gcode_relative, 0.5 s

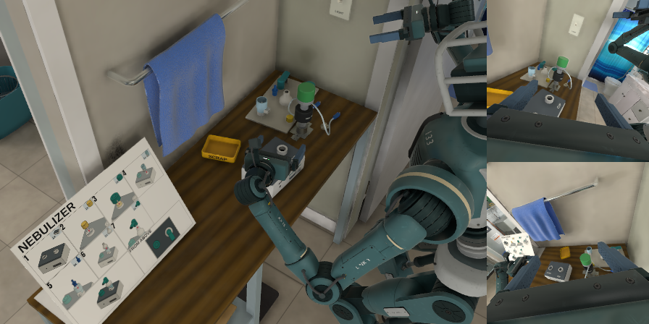R 381 -151 439, 86 37 -36, 35 -93 -13, 110. L 455 174 220, 20 -96 -17, -97 -22 11, 110. Base. Camera -24 1014 1196, 40 -55 -74, -81 -59 1

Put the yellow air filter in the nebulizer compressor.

M100 (base) 16.9 58.8 -11.0
